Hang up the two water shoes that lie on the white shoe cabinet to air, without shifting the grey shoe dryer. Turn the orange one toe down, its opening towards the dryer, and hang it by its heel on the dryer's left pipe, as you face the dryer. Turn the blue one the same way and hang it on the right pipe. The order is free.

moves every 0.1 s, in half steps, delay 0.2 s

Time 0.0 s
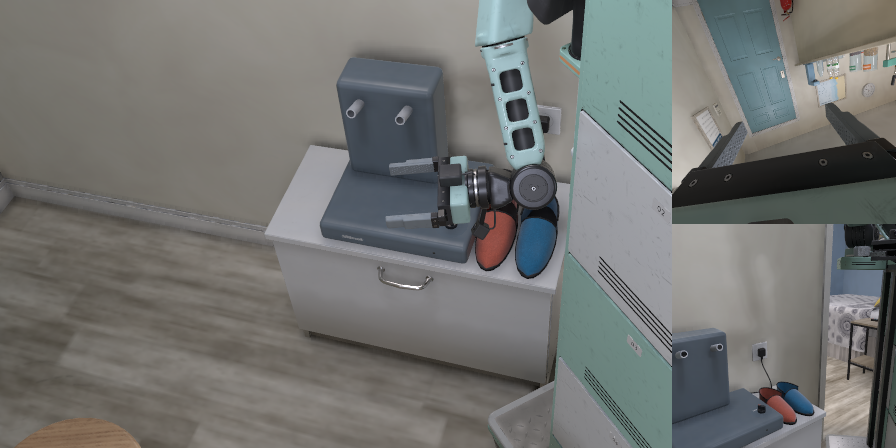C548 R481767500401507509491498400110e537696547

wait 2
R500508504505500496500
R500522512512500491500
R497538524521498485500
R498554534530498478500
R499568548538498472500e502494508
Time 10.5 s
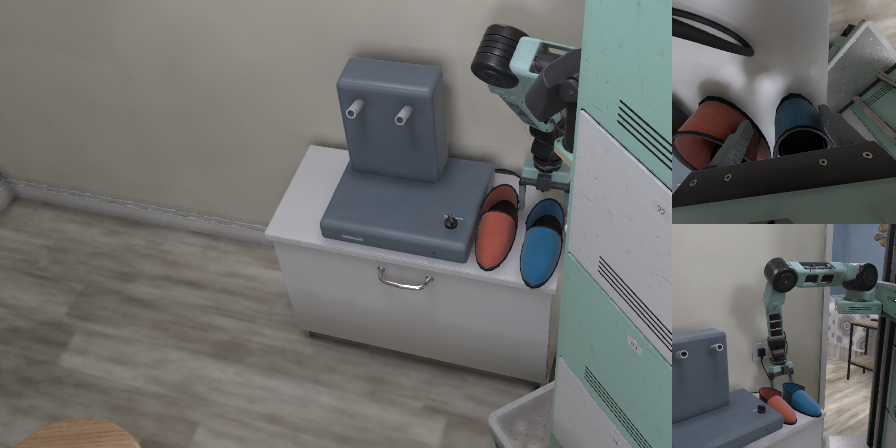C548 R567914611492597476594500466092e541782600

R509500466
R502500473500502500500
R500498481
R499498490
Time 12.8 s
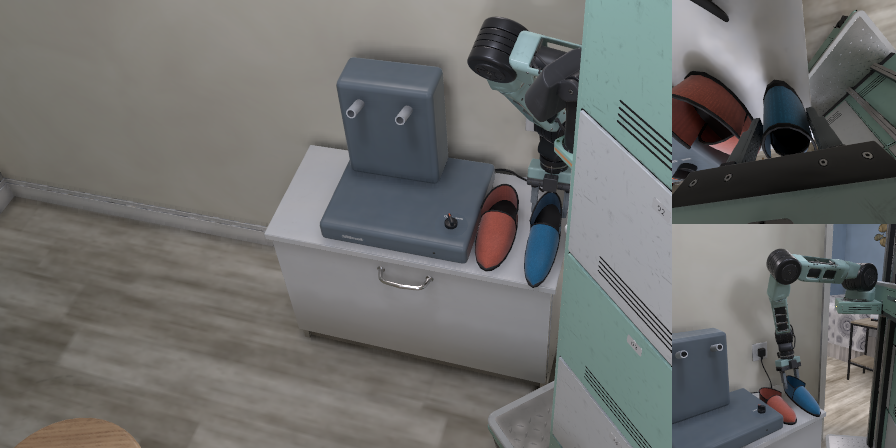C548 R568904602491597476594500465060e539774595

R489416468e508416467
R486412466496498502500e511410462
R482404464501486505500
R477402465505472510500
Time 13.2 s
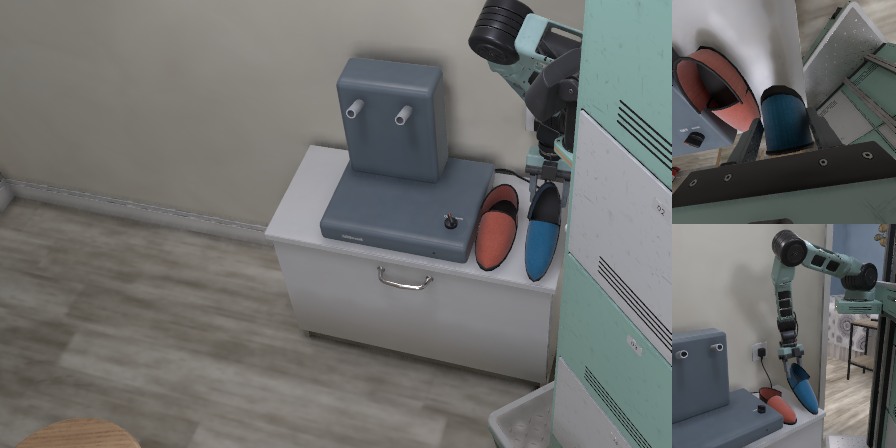C548 R567891598491596475594500465060e539759590

R475406468511456516500
R472414476515446521500
R472420481520440521500
R471424487522438521500
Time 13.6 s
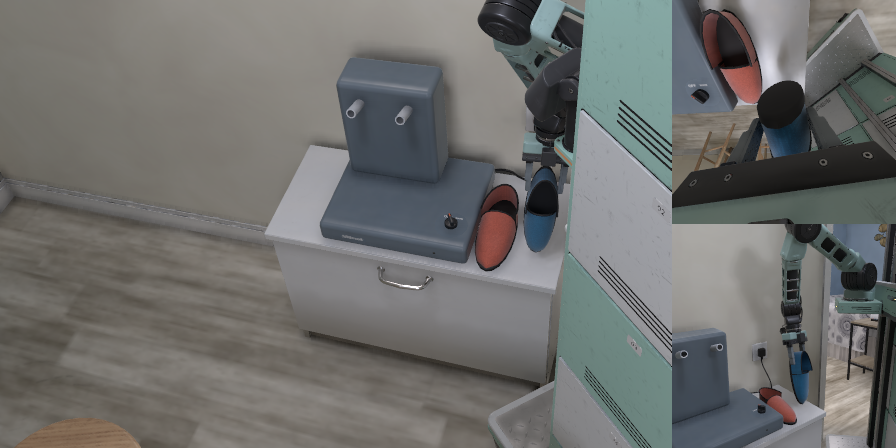C548 R562871591488597477599509485060e543740579

R466430491525438520500e538430427
R461434495526440518500
R455442496524440515500
R453446497520438510500
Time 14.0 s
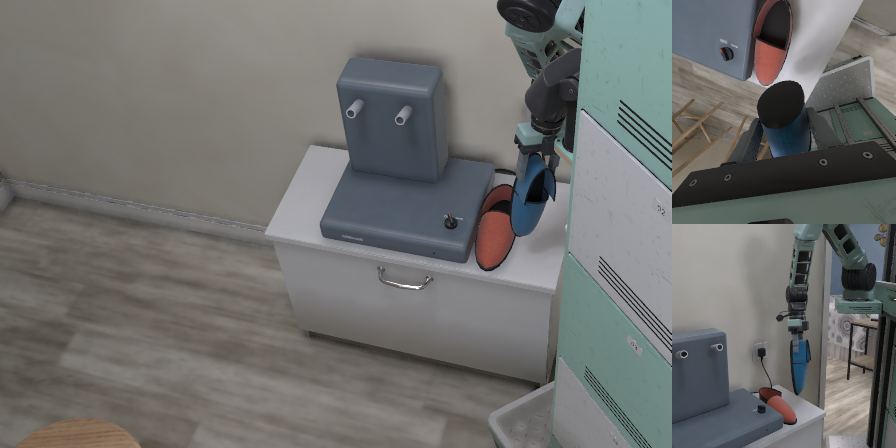C548 R557859589483597485596520522060e550724567

R449454499513436501500
R444460503513436494500e518480459
R441470508515438488500e499498448
R438478509518438485500
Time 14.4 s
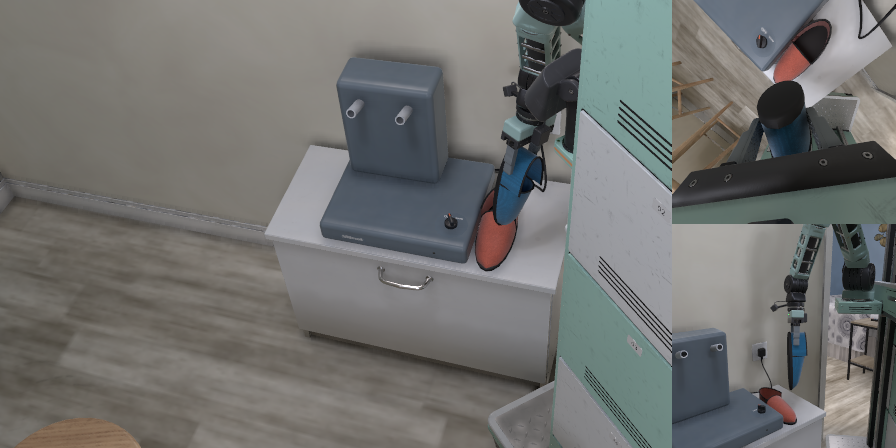C548 R547848588483598490574520565060e558715557

R433484513523438486500
R431488517525438490500
R426490518526438492500e477528449
R425490520525440494500
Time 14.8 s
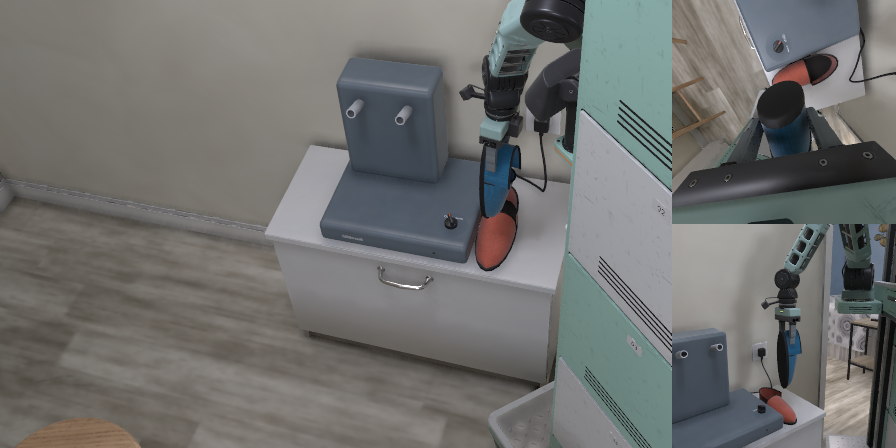C548 R535844591495600498542504591060e556716547

R421490518524438496500
R421490518519436500500
R421490518513436501500
R420490519508436502500e488510528
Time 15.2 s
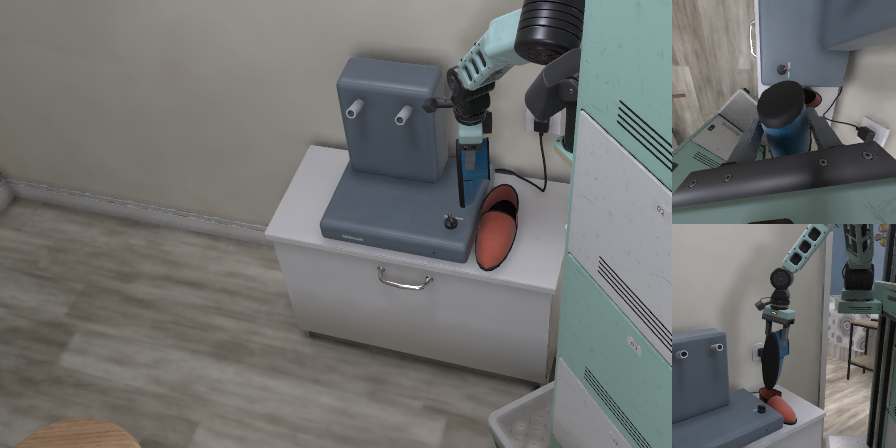C548 R520843595497599512503488599060e552721538

R419492521502434501500e485512540
R422492520497434501500e484514553
R424494524494434499500e481518561
R428494526491434495500
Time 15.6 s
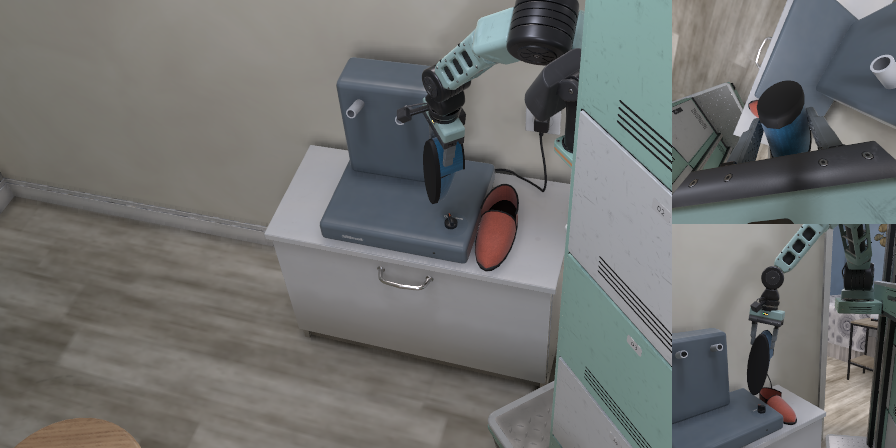C548 R507841598491599514466484593060e550723542

R430496530491436492500
R432496531492436490500
R436496531493438489500
R442498533495442490500
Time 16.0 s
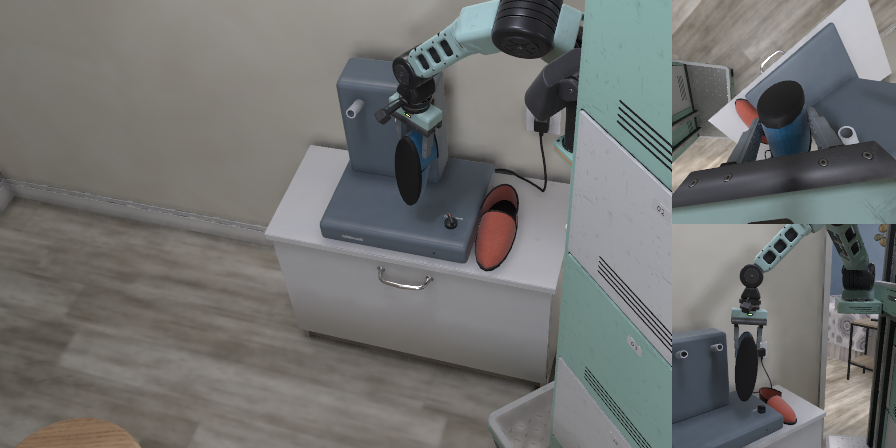C548 R491841604491600503426491567060e545728554

R456498527495456492500
R471498517496472495500
R485496505499486497500
R495498501500494500500
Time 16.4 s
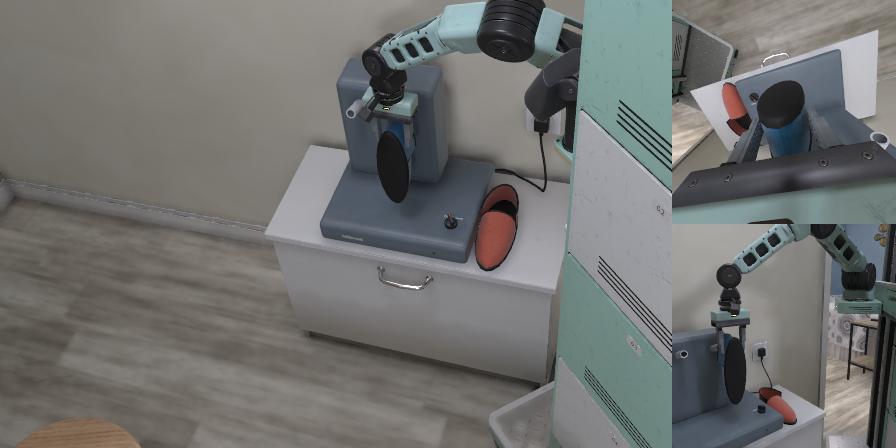C548 R481841609498600497407499537060e540738565

hold
hold
hold
R510498518501502498500e498506503
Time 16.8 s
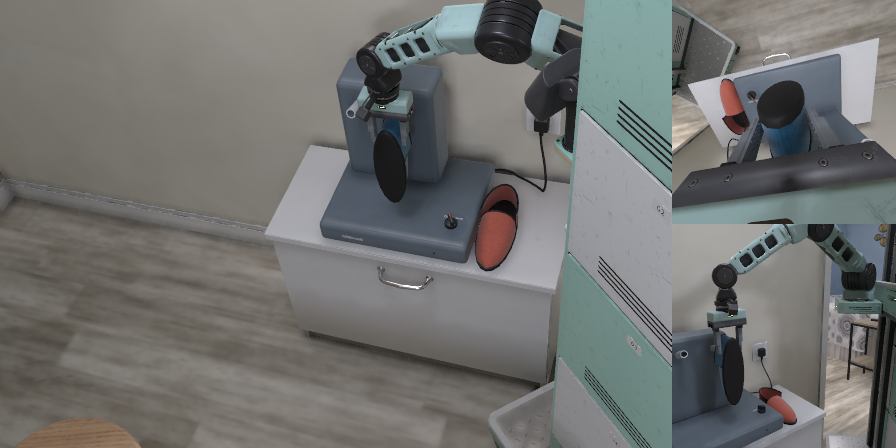C548 R480841610499600497406500533060e539740567

R517498538
R522502553501502498500
R519502554
R519504549
R519504549
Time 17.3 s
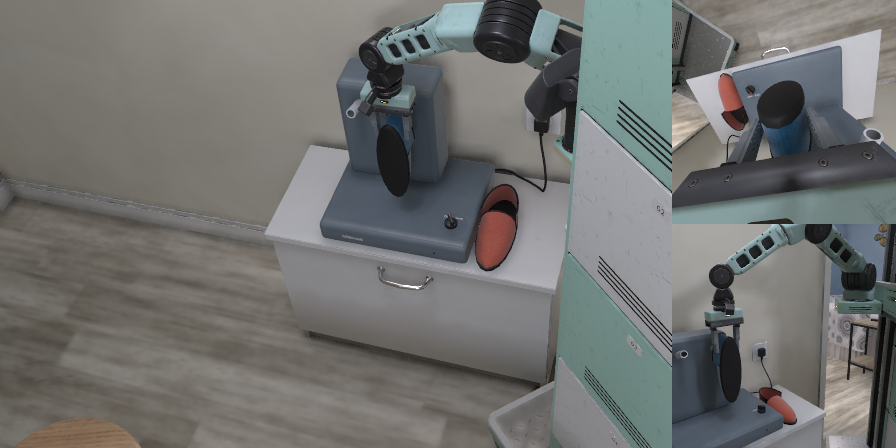C548 R482841616500600497406501534060e540741570

R519510546
R517516541
R511520528
R508522514
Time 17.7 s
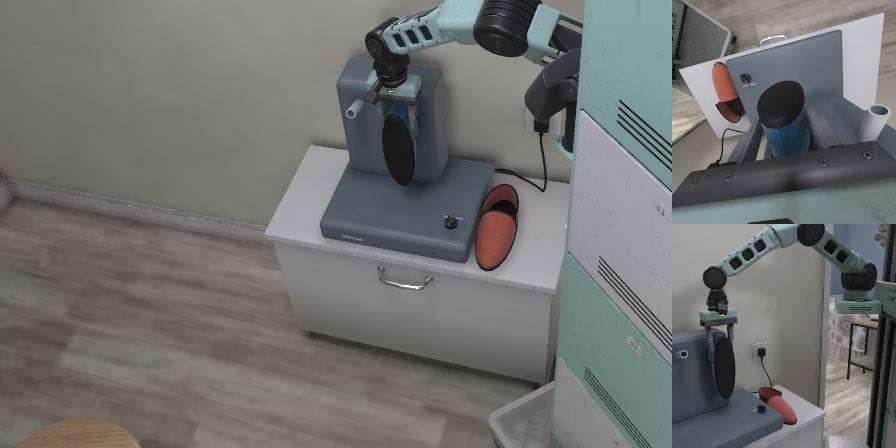C548 R485843626500600497406501534060e540743576

R504518505
R503512499
hold
hold
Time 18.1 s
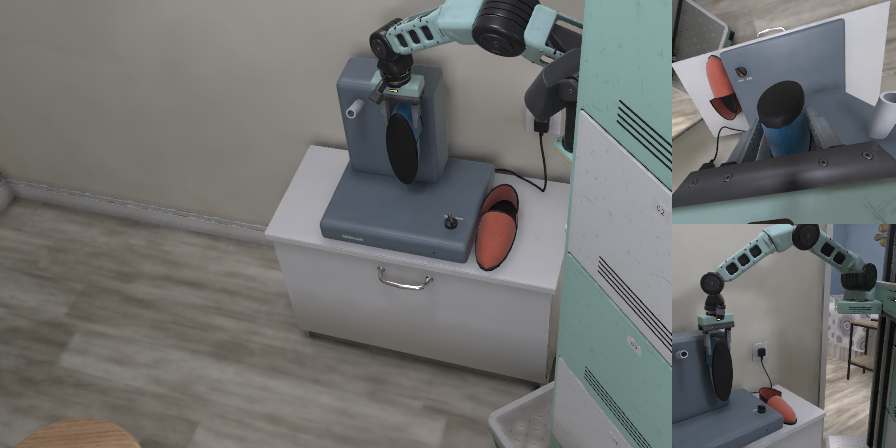C548 R487847630500600497406501534060e540746579

hold
R501498498500500500535
hold
hold
hold
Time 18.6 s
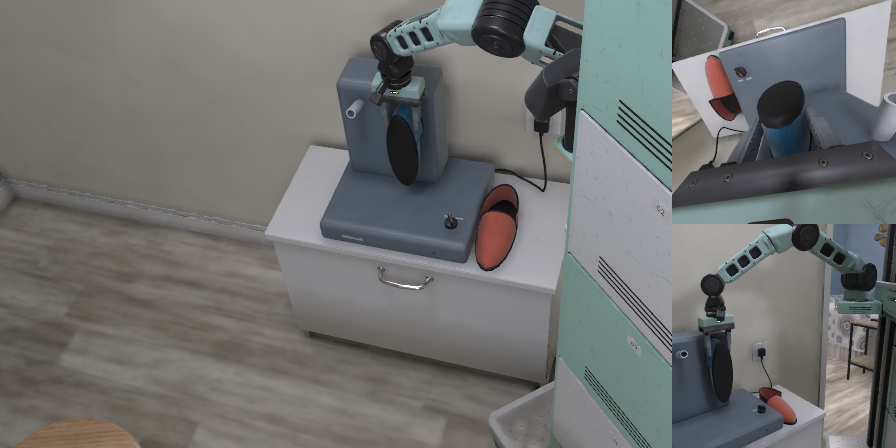C548 R487848630500600497406501534060e540746580

hold
hold
R499494497
R498476492e499490486
R495458485
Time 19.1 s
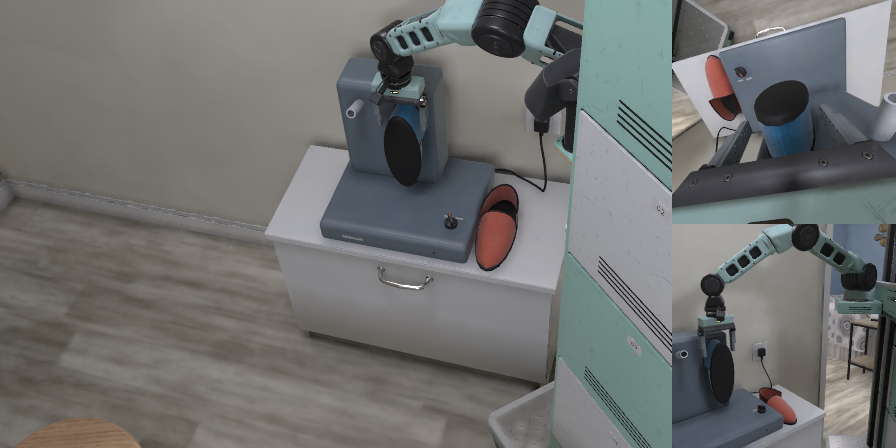C548 R487848630500600497406501534095e540746580

R493446477
R492446474
R489448468
R488452467
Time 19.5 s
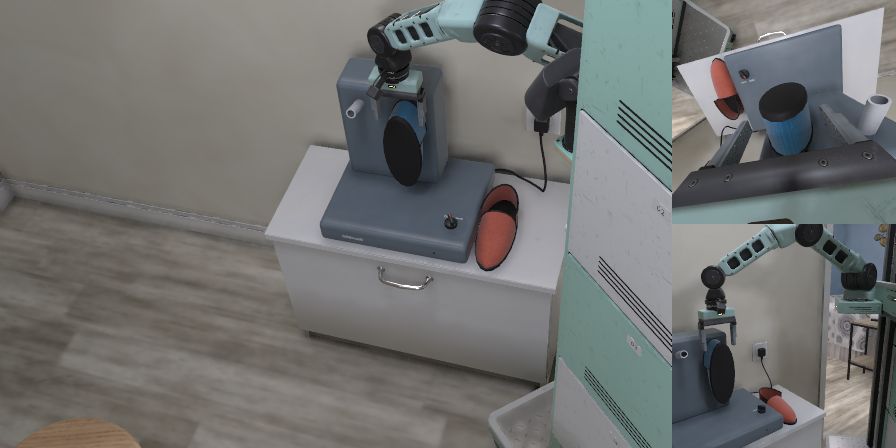C548 R486841627500600497406501534095e540743577

R490462470
R495474478
R497486489
hold
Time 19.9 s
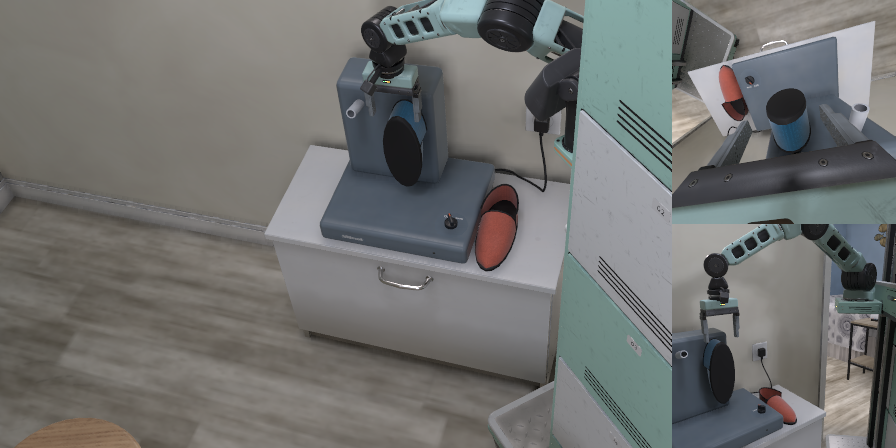C548 R484833621500600497406501534095e542738572

hold
R501498498
hold
R514498492502512504500
R535498481508534510500
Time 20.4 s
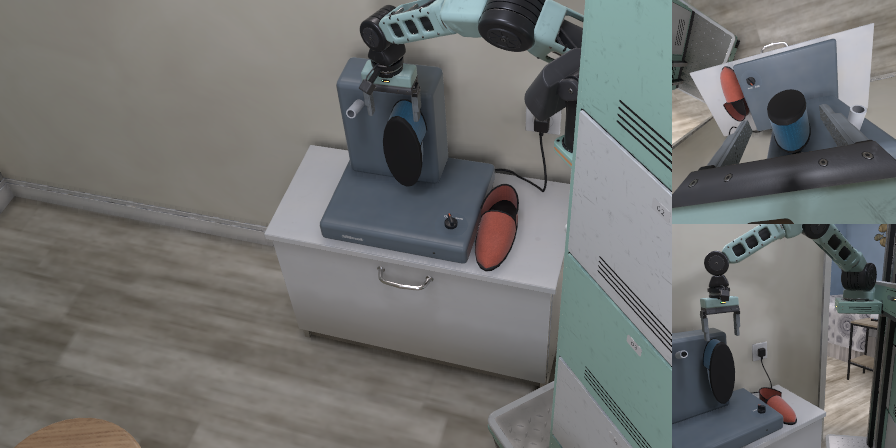C548 R483832620500600497406501534095e542737572

R555498471511554516497e532434440
R565496467511562521500e540430435
R566498468508564521500e542436443
R565498470505564522500e543442453
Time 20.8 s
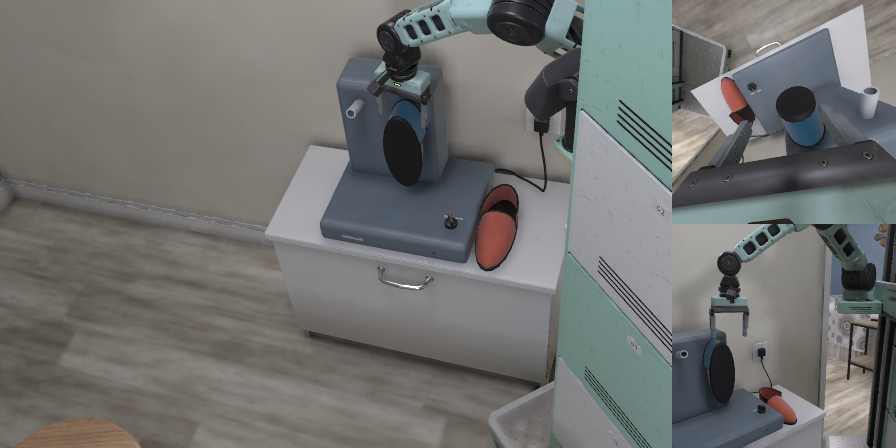C548 R490832617493600503417492555095e545730566

R563502470503562523500e540450466
R562506475498562522500e540456477
R560512478495562520500
R560518483490564520500
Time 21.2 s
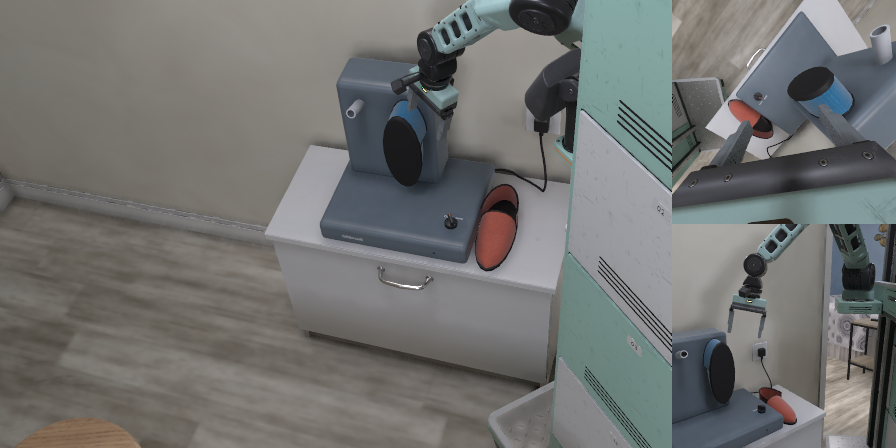C548 R502832612480597512449480583092e553719557

R557522488489564519496
R555528491485562517500
R551534496482562515500
R551538501480562514500e519496565
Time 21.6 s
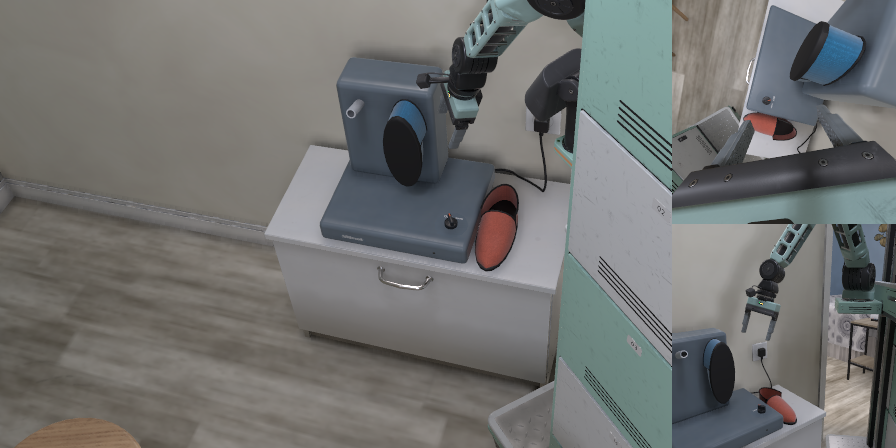C548 R513836609473595515490481598088e560712558

R548544506477562511500e508508564
R544550508474562508500e494520555
R541556513472564504497e484532553
R539560517471562501500e478538555
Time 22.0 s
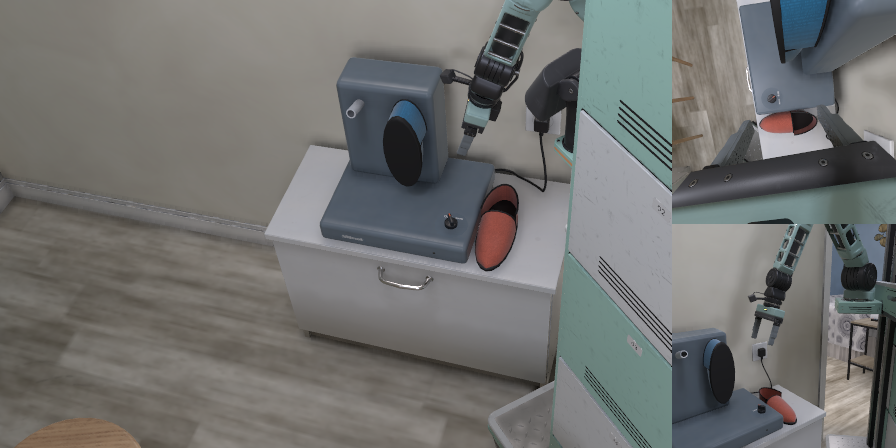C548 R522843609471595514531496595088e564711569

R539564521469562500500
R535566524471562498496
R535566524472562497500
R535566524471562494500
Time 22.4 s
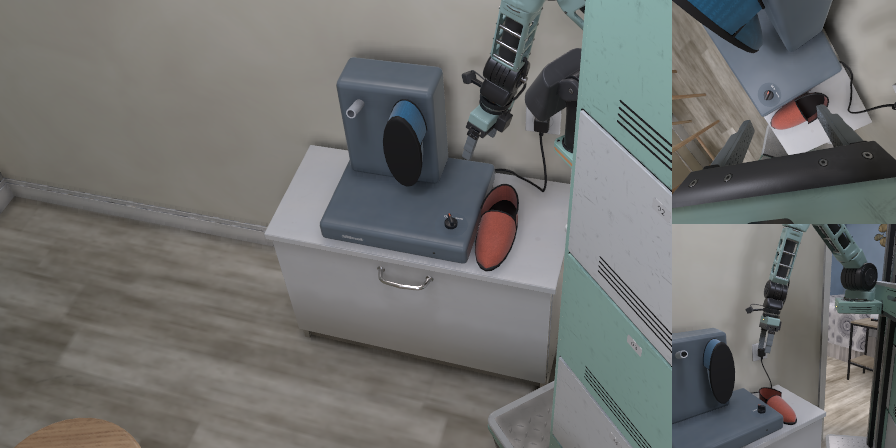C548 R530855613475597506567513573084e560718580

R535564524472562492497
R533566523473562491500
R532566520474562489500
R529568518475562487500e470572531
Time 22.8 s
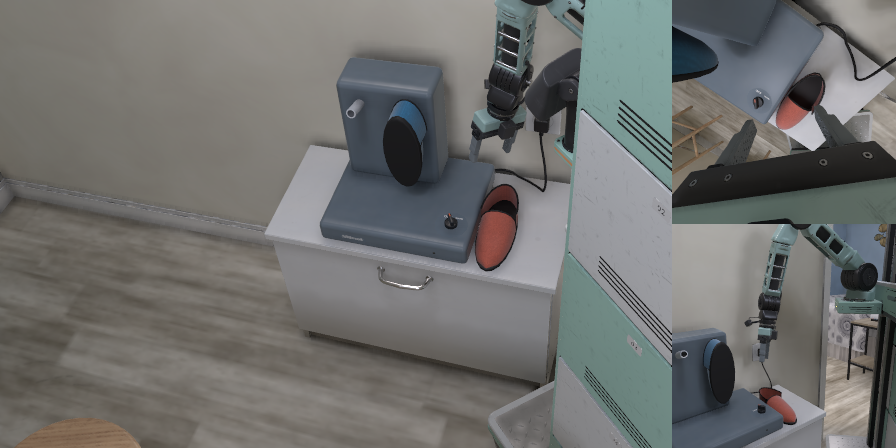C548 R536868618480598497591520537081e557728592

R532570520476562485500e469578528
R534578521475562483500e471588532
R532580520477558484497e474594531
R524584515480548483500
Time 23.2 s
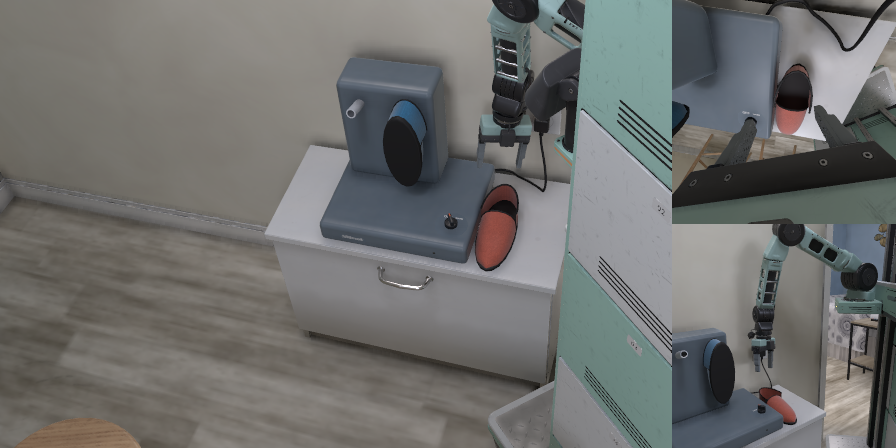C548 R542882621486598488599514495081e551742598

R513570506484532488500
R506550501489514491500
R503526499
R499510497498500499500
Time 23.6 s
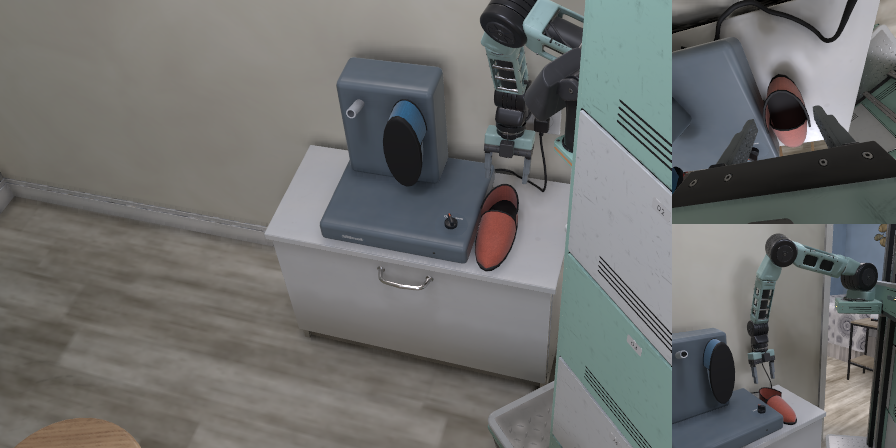C548 R546897624491597478594502467078e547760603

hold
hold
R501498498
hold
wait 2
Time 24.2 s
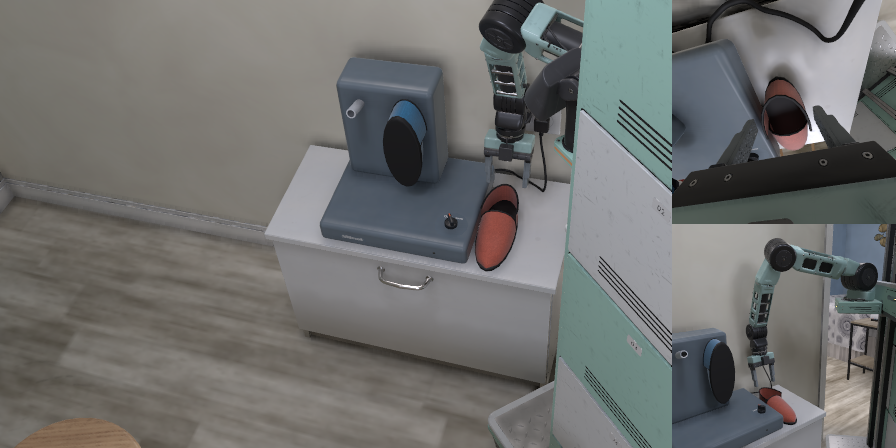C548 R546899624492597477594500466078e546764604

R501524498
R502548497
R502564492e495560511
R500558488
R495548481
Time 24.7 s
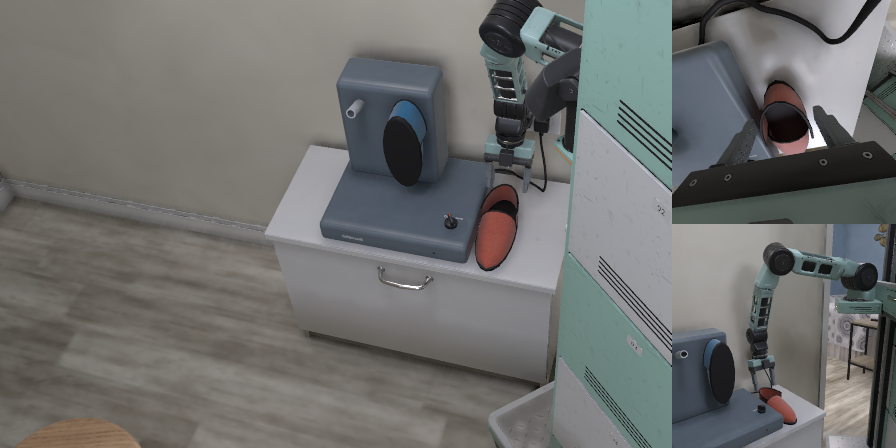C548 R546905624492597477594500466078e546767606

R493538477
R495524478
R496510484
R499502490
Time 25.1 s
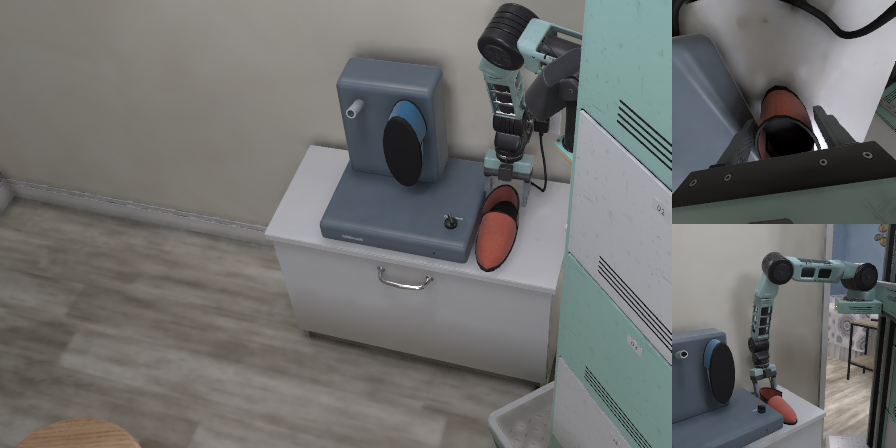C548 R545914621491597477594500466078e545776606

R500502493
hold
hold
R500500496498500499480
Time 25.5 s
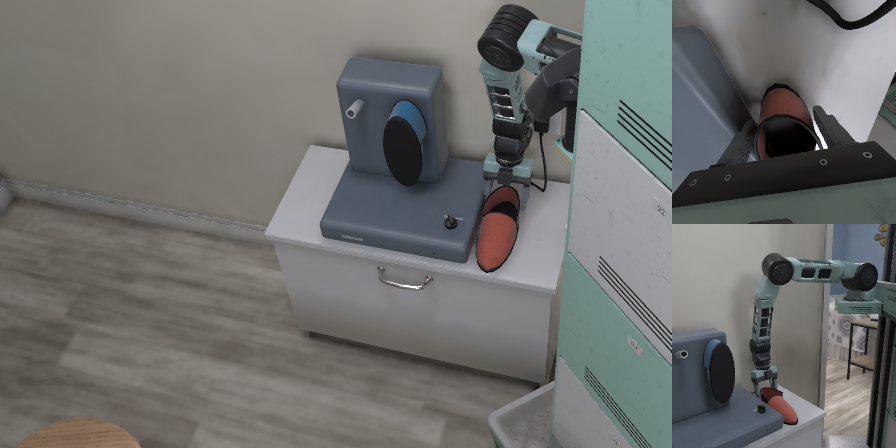C548 R545914619491597477594501466078e545776606

hold
hold
hold
hold
hold
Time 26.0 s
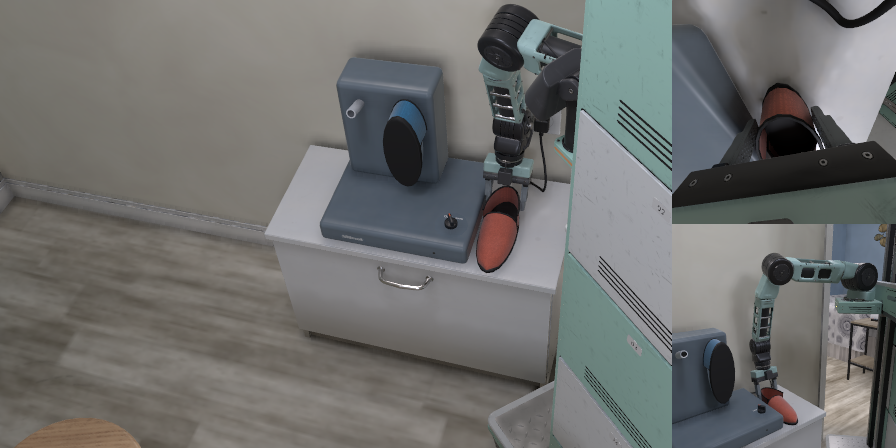C548 R545914619491597477594501465071e545776606

hold
hold
hold
R500500500501500498497
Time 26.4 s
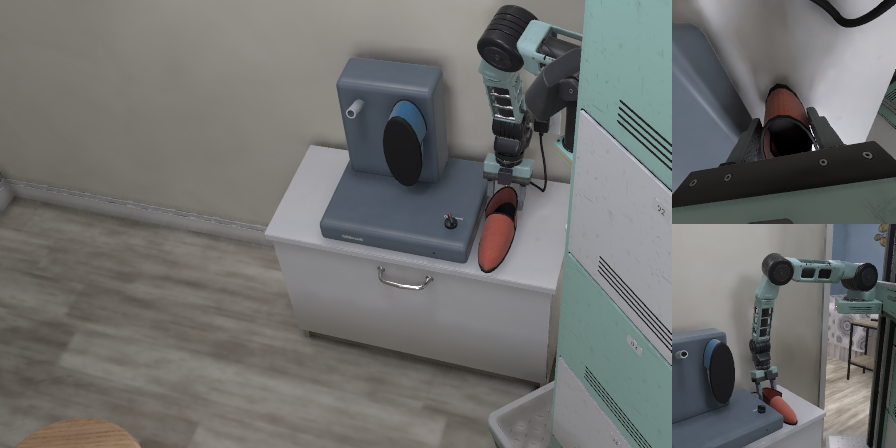C548 R545914619491597476594500466062e545776606

hold
hold
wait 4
R499472497500500500500
R500444493
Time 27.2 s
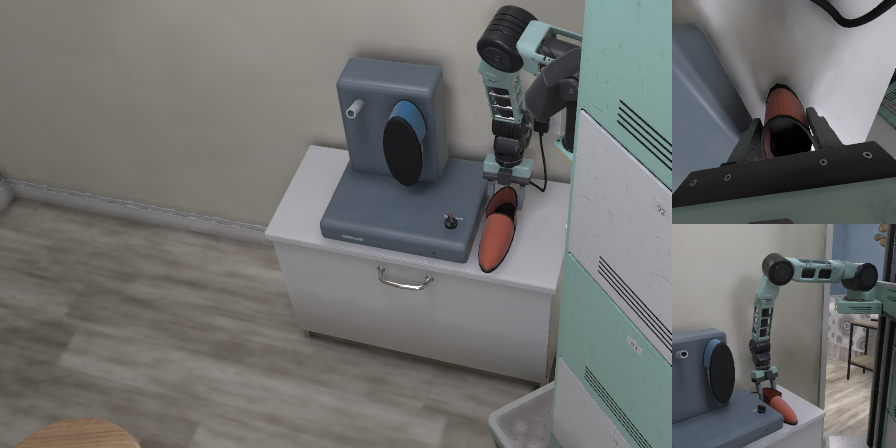C548 R545914619492597476594500466060e545777606

R495422485499500502500
R494422480497500501500e498430476
R490420475e496430467
R491418473497500501500e499428464
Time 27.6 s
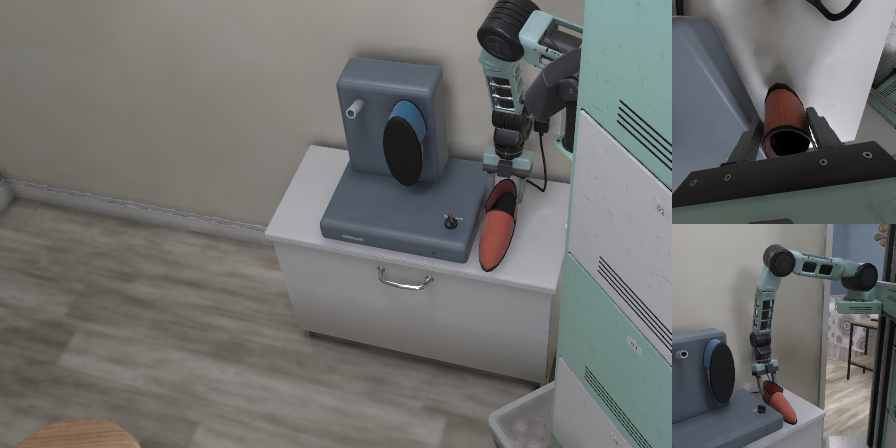C548 R544905617491597476594500466060e545769604

R489412468497500501500e504422463
R487410464496498502500e505420456
R481406458500488507500e511414451
R476404455505474510500
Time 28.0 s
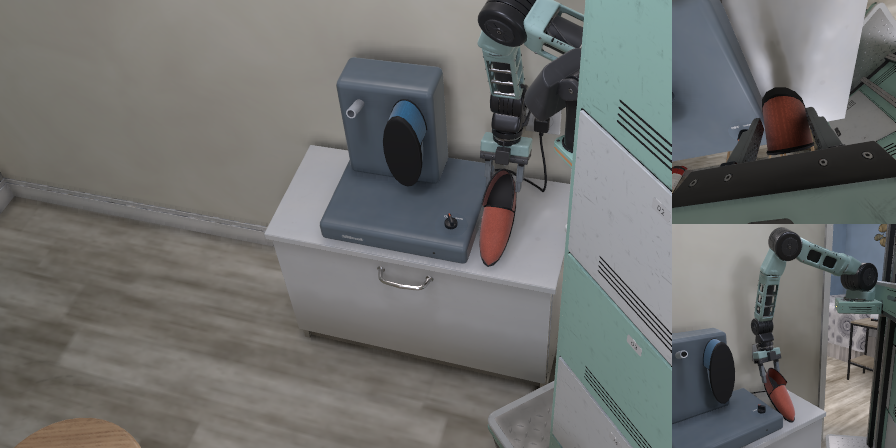C548 R542889612491596474594500466060e545754598

R472408455511458516500
R468416457516446519500
R466424460521440522500
R459428459524438522500
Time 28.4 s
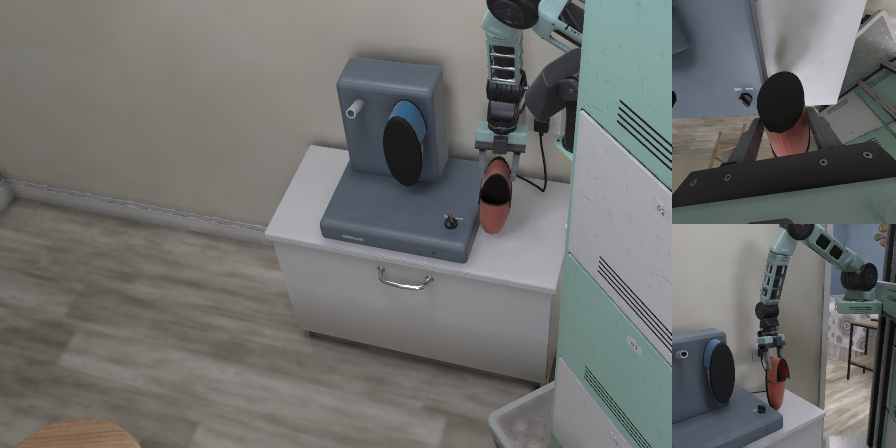C548 R538872604488596477598509485060e548737588

R456432461527438521497
R454436465528438519507e534442455
R452440468523440516500e524454449
R448446470518438509500
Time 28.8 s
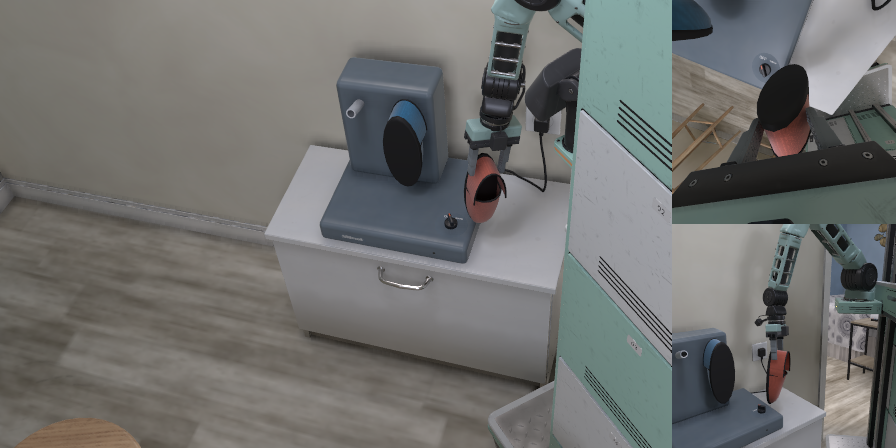C548 R530859597482597486594521527059e555723580

R442454476514438499500
R439462481511436493507
R437468492515438488500
R434474500518438485500
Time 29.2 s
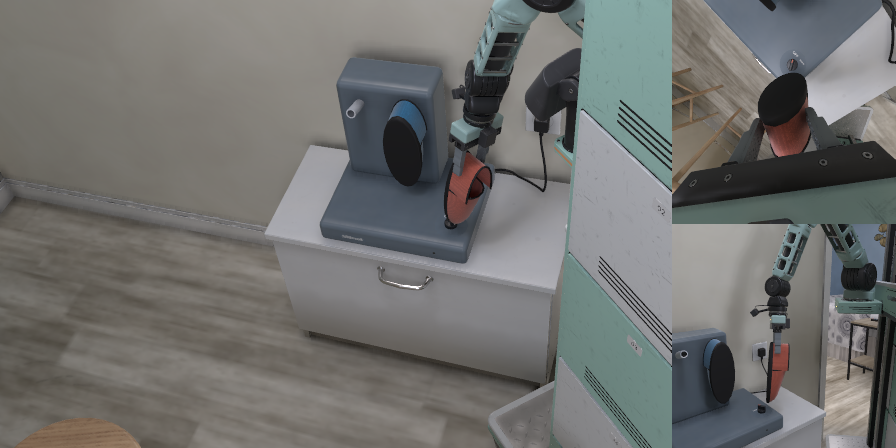C548 R521850592481598490577521561058e558716569

R429482508525440485500
R426486513527440486500e459542440
R423490519530440490500e461544448
R419490518527438493507e467542459
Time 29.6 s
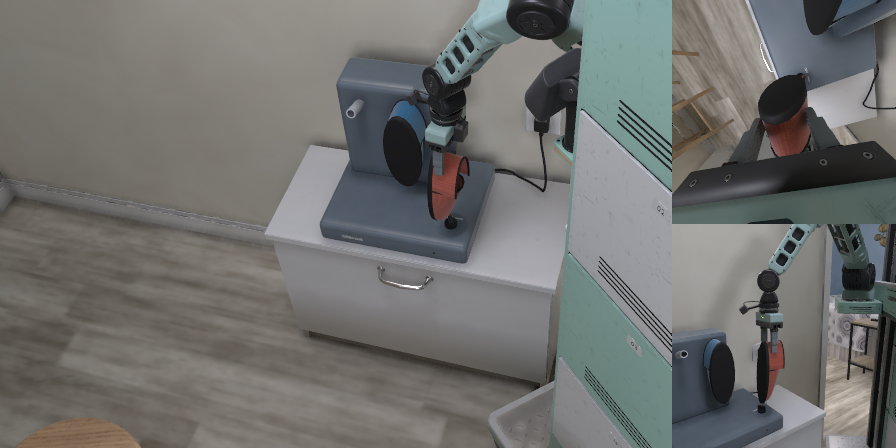C548 R507845592495600498543504590057e552720557

R416490519527438498500
R413488520523438500500
R414488522520436503500
R414490525512436503500
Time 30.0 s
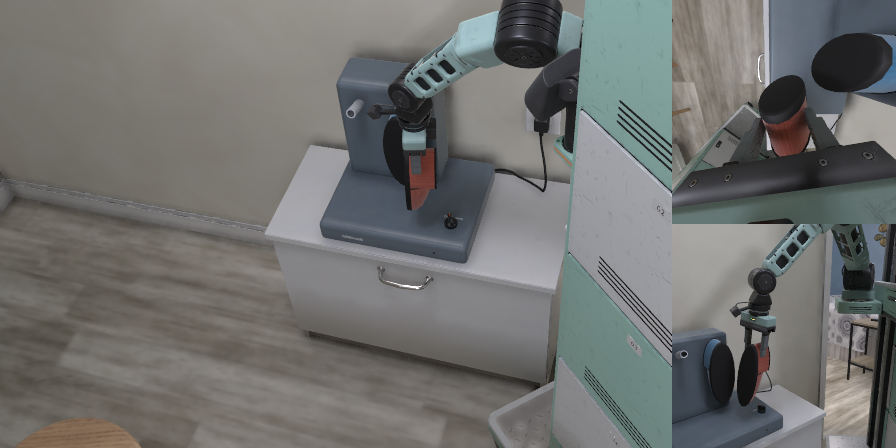C548 R491843596497599514503486599056e545728549

R420492528508436502507
R423492535505436503500
R427494540501436503500
R430494546499434502500
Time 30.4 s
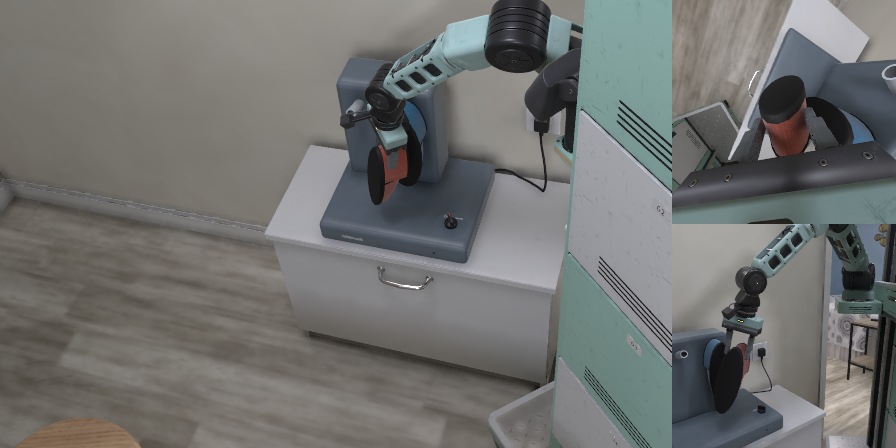C548 R475842601489598519462478590055e542734553

R434494554497434498500e487550586
R440496557495434497500
R443498559496438495507
R449498556496442495500
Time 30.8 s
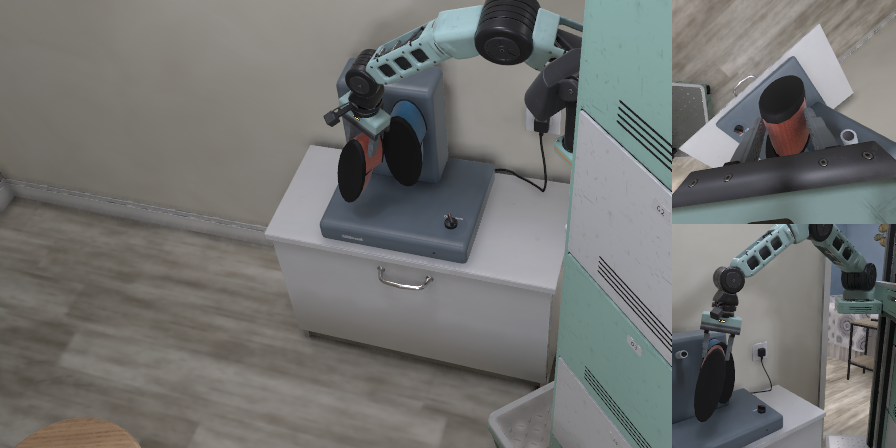C548 R462841610483598511428480566054e539741568

R461498544498456496500
R477498530499470497500
R489496514501484498500
hold
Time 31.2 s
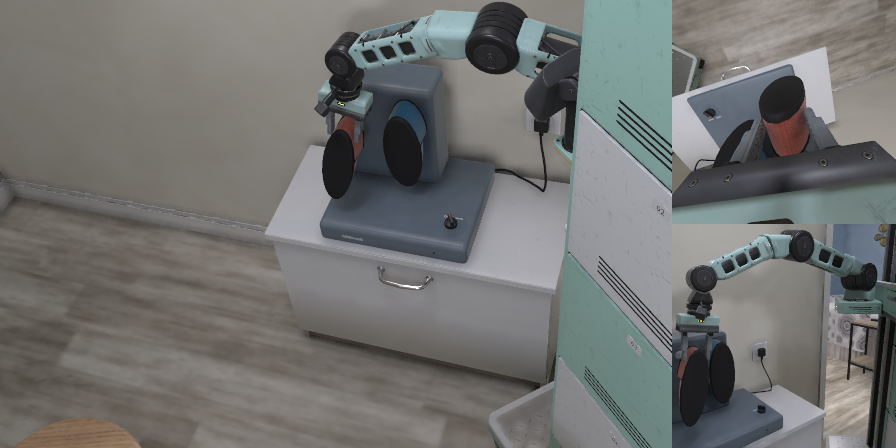C548 R453842620484599502409484538054e537757583

hold
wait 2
R505488515503502499500
R511480532505502496500
R516482547
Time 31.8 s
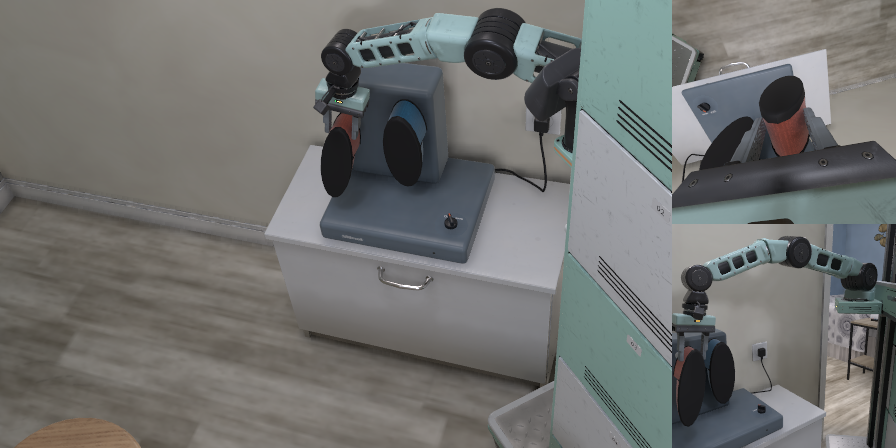C548 R452841621485599502407485533054e536762585

R519492549502500497500
R519500549
R517504545
R514510542
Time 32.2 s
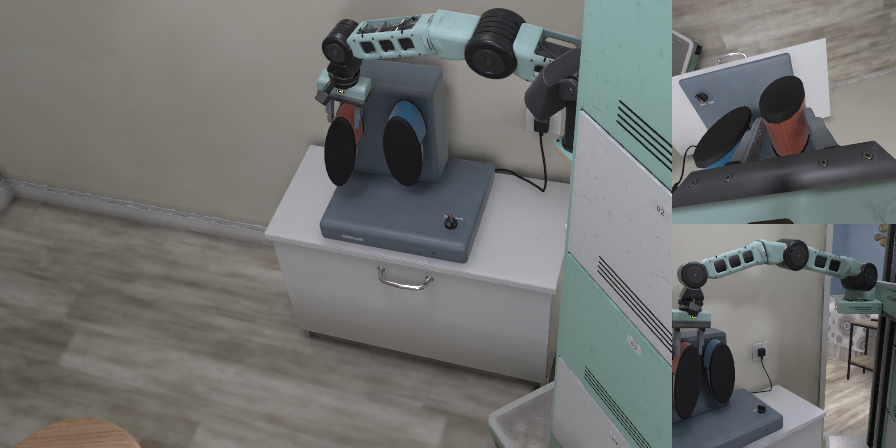C548 R455839629487599504407486534054e537765588

R512514538
R508518526
R502520513
R498514503
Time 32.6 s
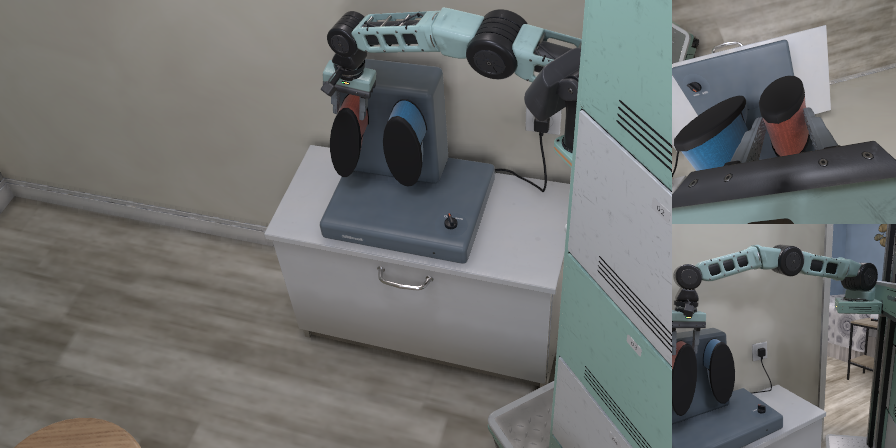C548 R457841637487599504407487534054e538770593

R499510502
hold
hold
R501502498500500500540
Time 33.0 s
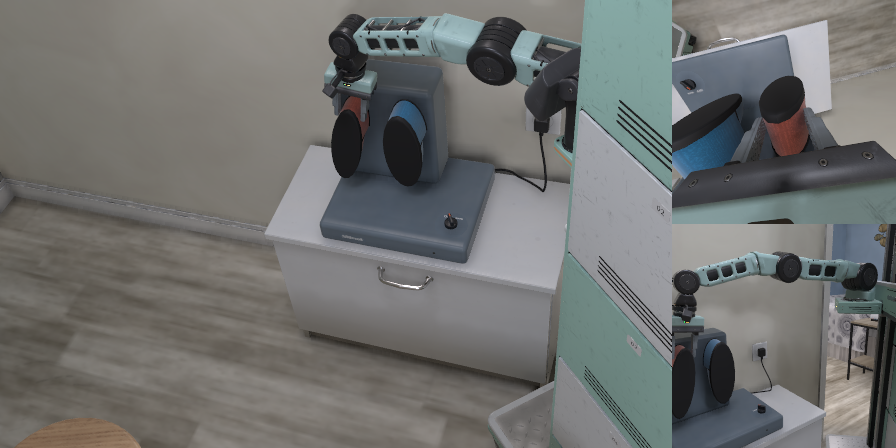C548 R457845639487599505407487534054e538775595

R501502498500500500540
R501502498500500500540
R501502498500500500540
R500498500502500501512
